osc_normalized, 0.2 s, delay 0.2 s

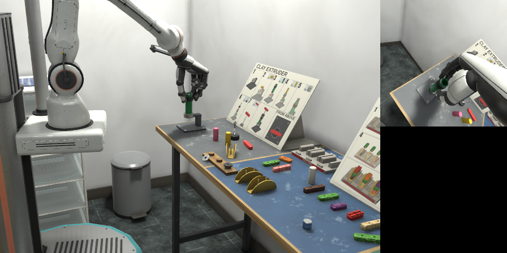R 535 161 145, 0 -1 -100, 79 61 -1, 41, tips 21 35 176, 33 97 178, 9 97 178, -14 57 94, -30 56 85. Base. Camera 278 -1434 549, 15 94 -32, 99 -16 1

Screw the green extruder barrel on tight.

[0.010, 0.007, -0.001, 0.006, -0.004, 0.466, 0.40, 0.000, 0.000, 0.000, 0.000, 0.000, 0.000, 0.000, 0.000, 0.000, 0.000, 0.000, 0.000, 0.000, 0.000, 0.000, 0.000, 0.000, 0.000]
